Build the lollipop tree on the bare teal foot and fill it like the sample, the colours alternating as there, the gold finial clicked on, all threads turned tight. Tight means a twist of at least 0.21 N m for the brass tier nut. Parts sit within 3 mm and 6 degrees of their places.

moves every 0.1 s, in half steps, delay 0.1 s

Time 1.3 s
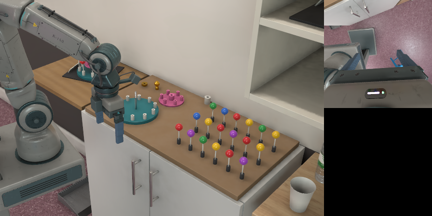C532 R463685512499600500555500417110e384597539

hold
B502500506
B508500521
B516501541
R503500503 B522501557
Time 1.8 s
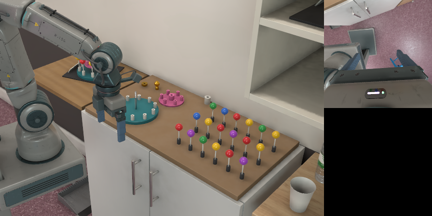C532 R465685515500600500558500418110e385597539

B524501562
R499500502 B521501555
B516501542
B508500522
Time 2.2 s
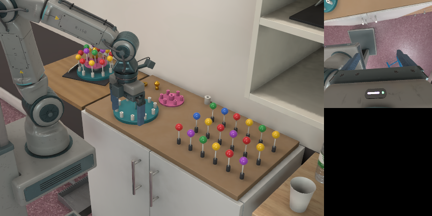C532 R476685536499600500571500430110e394597546

R499500497
hold
R499500497
hold
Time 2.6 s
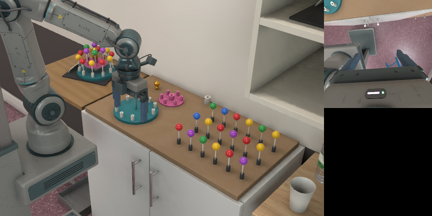C532 R477685537499600500572500430110e394597546

hold
hold
hold
R511504516501500498460
R526510535503500497460
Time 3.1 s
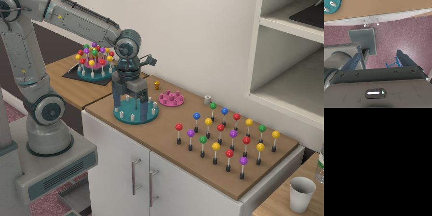C532 R477685537499600500571500430110e394597546

R543518562503500497460
R557522581504500495486
R564526593507498494500
R567526597508498492500
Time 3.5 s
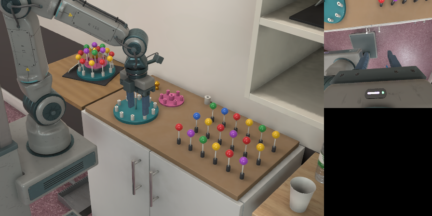C532 R484688547502600502571500430056e402596551

R567526597508500492500
R566526598508500492500
R567526597508500492500
R569526597508498492500
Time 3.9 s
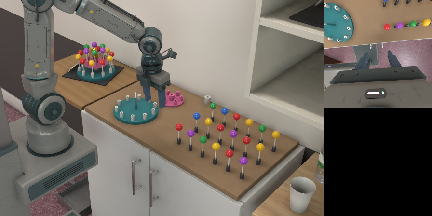C532 R497693567506600507572500430056e415596563

R569526597508498492500
R567526597507500494500
R567526597507500494500
R567524597508500492500
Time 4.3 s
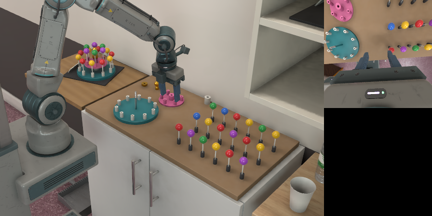C532 R511699586510599511572500431056e427600575

R567524597508500492500
R567524597508500492500
R567526597508498492500
R567526597508498492500e550542556
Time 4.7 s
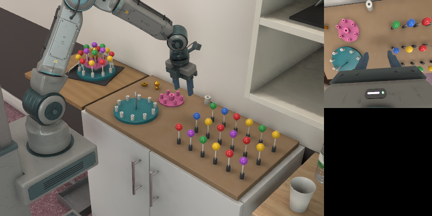C532 R524704606514598516572501431056e438606587

R568524595508500492500
R569526597508500492500
R568528595508500492500
R565532591508500492500
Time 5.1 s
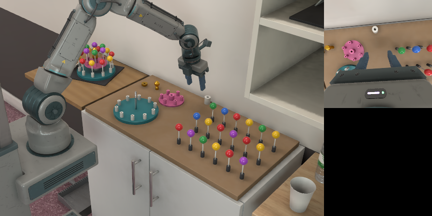C532 R538709625519596520573501431056e449615598

R555538578505498493500
R544544560505500493500
R525542533504500495500
R510534511
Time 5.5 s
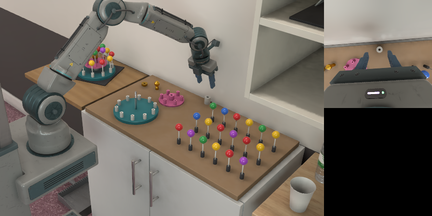C532 R549717641522595524573500432056e458626606

R503520499
hold
hold
R498498499
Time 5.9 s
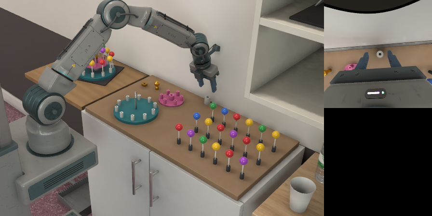C532 R551722643523594525573500432056e460629606

hold
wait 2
R502516494
R503532488
R503550488
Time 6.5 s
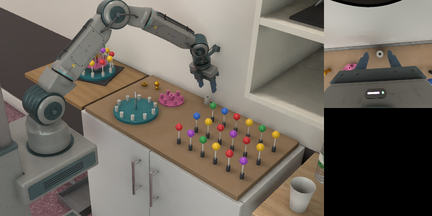C532 R550723642523594525573500432056e460629606

R502552494
R500546500e513520510
R500532500
R500514500
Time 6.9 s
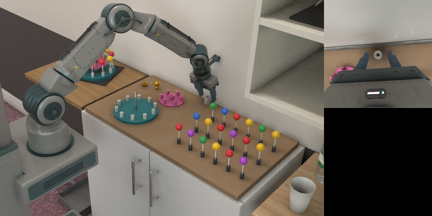C532 R551733641523594525573500432056e464632607

R500504500
hold
hold
R500500500500500500460
R500500500500500500460
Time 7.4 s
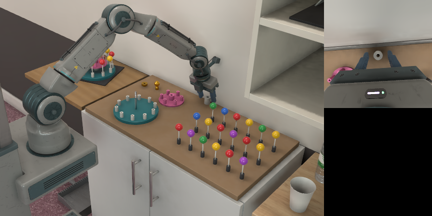C532 R551734641523594525573500432056e464633608

R500500500500500500464
hold
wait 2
R498490499
R498474499
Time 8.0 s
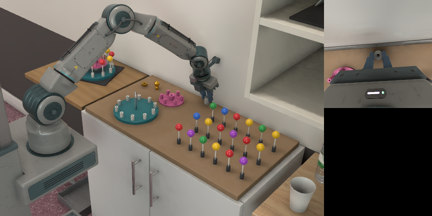C532 R551734641523594525573500432024e464633608

R483458495
R456448490
R429446482
R409450478
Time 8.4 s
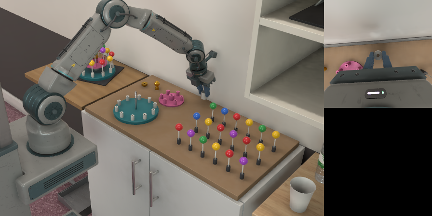C532 R545726640524594525573500432024e460628606

R402458475
R398462473
R398464473
R397466475
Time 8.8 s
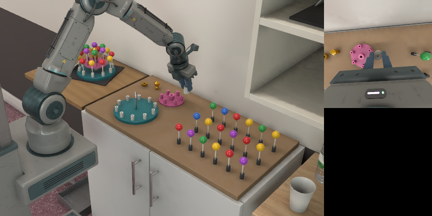C532 R526717635524594525573500431024e445614599

R397464475
R398464473
R398464473
R397466475
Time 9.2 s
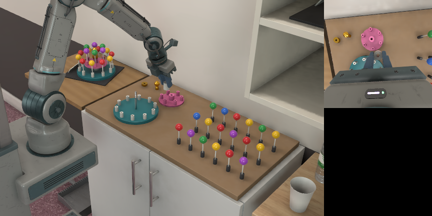C532 R505710629524594525573500432024e428603589

R399466476
R399470476
R410482476
R427500482
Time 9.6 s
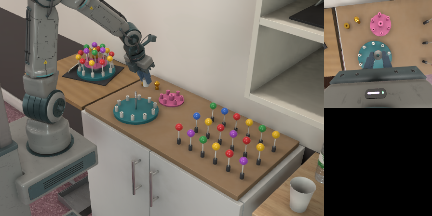C532 R485704624524594525573500432024e414597572

R453514488
R478522495
R494518498
hold
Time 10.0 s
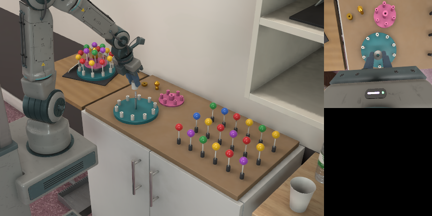C532 R476707622523594525573500432024e410596564

hold
R500500500
hold
hold
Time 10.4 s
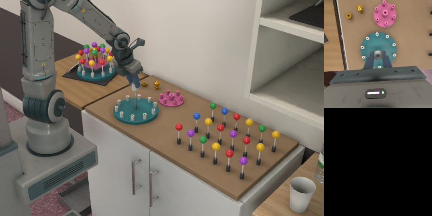C532 R476707622523594525573500432024e410596565

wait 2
R503506503
R504510506
R504514506
R501514503
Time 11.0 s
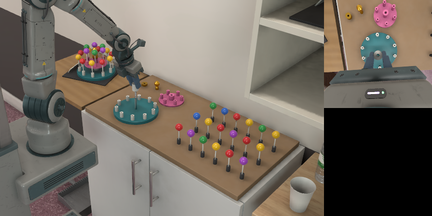C532 R477709623523594525573500432024e411596567

R500518500
R500522500
R500534500
R500546500
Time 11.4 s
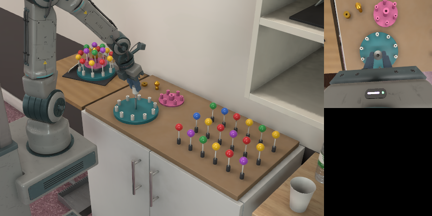C532 R477713623523594525573500432024e412596570

R500554500
R500558500
R500558500
R500554500e540516535
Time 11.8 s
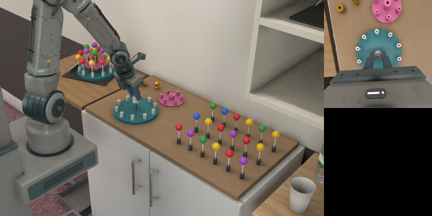C532 R477725623523594525573500432024e419599580

R500540500
R500526500
R500510500
R500504500
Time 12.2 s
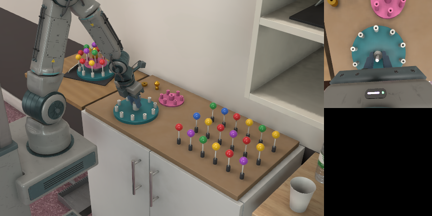C532 R477731623523594525573500432024e424601583

hold
hold
R500500500500500500500
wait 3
R500500500500500500517
hold
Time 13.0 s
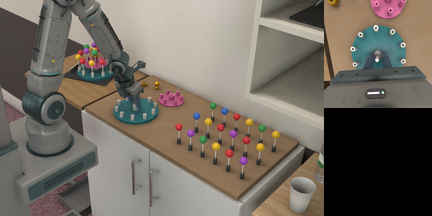C532 R477731623524594525573500432024e424601583

R500502500
hold
hold
R500484500
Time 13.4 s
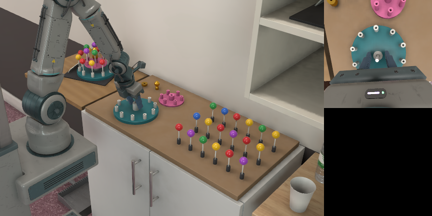C532 R477731623524594525573500432041e425601583

R500462500
R499434502
R499416502
R509422504497500503500
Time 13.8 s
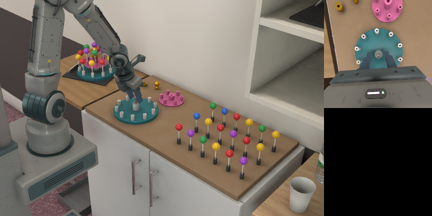C532 R477720623524594526573500432041e415598577

R522442510493500506500
R549474528489500510500
R572498546486500513500
R588518558483500514500
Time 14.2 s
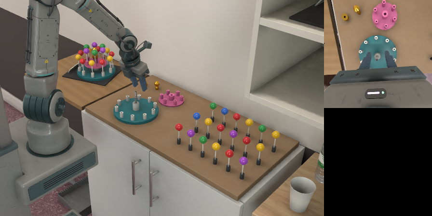C532 R483712627519596521573500432041e414598577

R594528560483500514500
R593532557484500517500
R591536557484500517500
R579544549485500515500
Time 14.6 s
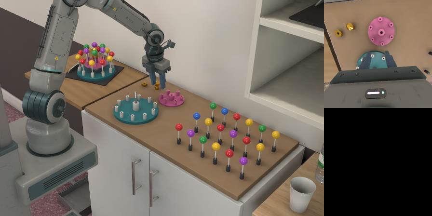C532 R501717638508599508573500432041e428608601

R564550539486500512500
R540546524492500508500
R518538510497500503500
R502522501
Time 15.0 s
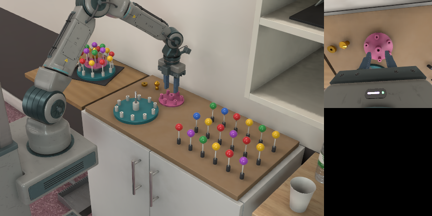C532 R513727645499600500573500432041e443624616

R498510499
hold
hold
hold
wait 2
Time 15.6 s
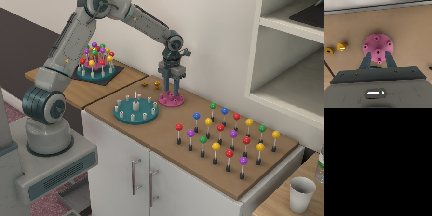C532 R513729645500600500573500432041e443624617

R502514501
R503530499
R503536499
R500528500e505514513
R500516500
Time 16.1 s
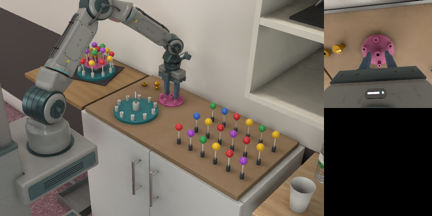C532 R513733645500600500573500432041e445626618

hold
hold
hold
hold
R500500500500500500473
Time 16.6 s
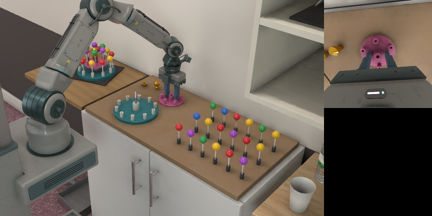C532 R513735645500600500573500432041e445627619

hold
hold
hold
R500488500
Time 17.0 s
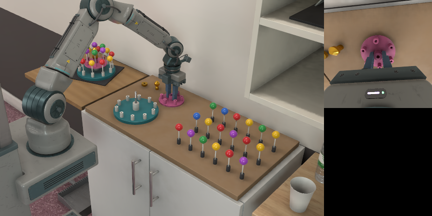C532 R513735645500600500573500432023e445627619

R500470500
R492442494
R478418486500502500500
R457408473
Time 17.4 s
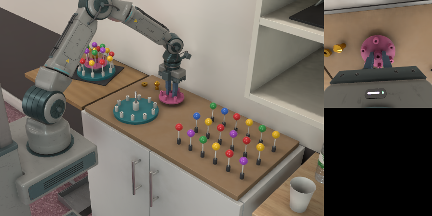C532 R513730645500600500573500432023e443625617

R437416460500502500500
R419432450500502500500
R411446444
R407456443499504502500
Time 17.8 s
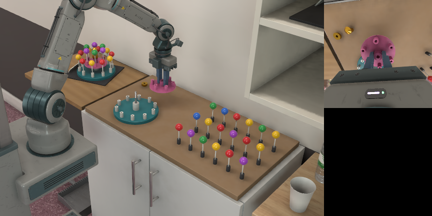C532 R501713638501600500572500431023e431611606

R405462442
R412474447
R426490455
R452508470
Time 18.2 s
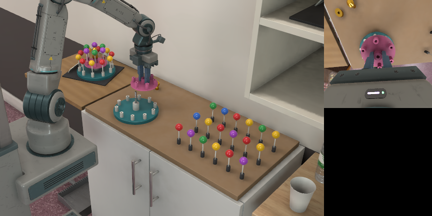C532 R483706627500600501571500429023e418601588

R478520486500502500500
R493520495
hold
hold
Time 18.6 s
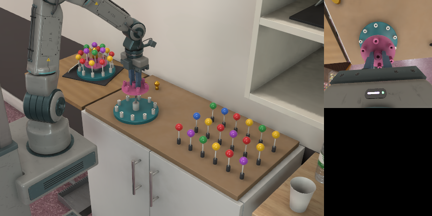C532 R476709623500600500570500429023e416599583

R500500500
hold
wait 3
R502504501
R502508501497500501500
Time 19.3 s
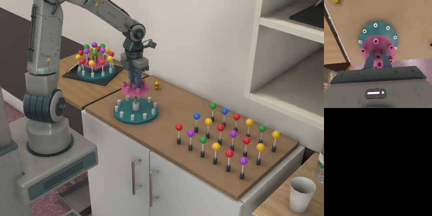C532 R476709622500600500570500429023e416599584

R500512500
R500512500
R500514500
R500518500e499506517
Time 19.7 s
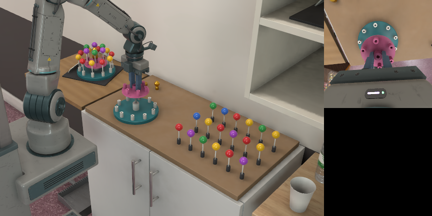C532 R476711622500600499570500429023e417600586

R500530500
R500540500
R501546498
R500546500
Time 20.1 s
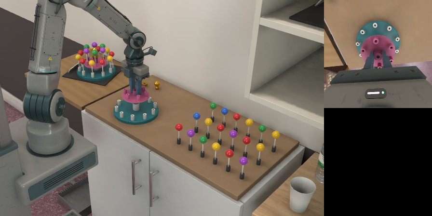C532 R477718623500600499570500429023e418601590

R500536500
R500524500
hold
hold
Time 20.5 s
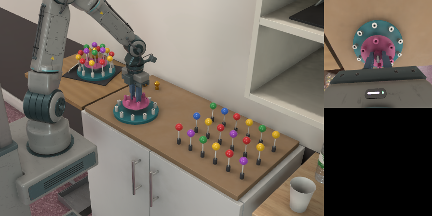C532 R477724623500600499570500429023e420604595

R500502500
hold
hold
R500500500
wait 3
R500500500500500500519
hold
R500502500
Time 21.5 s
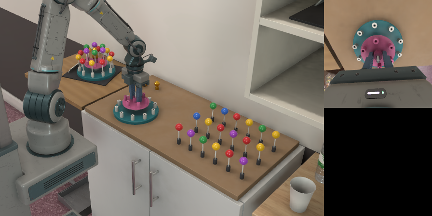C532 R477724623500600499570500429042e421604595

hold
R501494498
R501476498
R500456500
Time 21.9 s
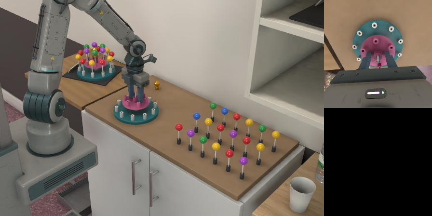C532 R477724622500600499570500429042e421604595

R498436504
R501432513
R506448537
R509476565500498500500
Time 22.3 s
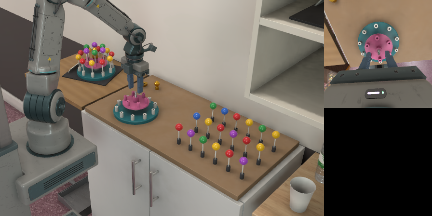C532 R477712624500600500570500429042e417601588

R511504590
R513520601500498500500
R513530606
R513534606502498501500
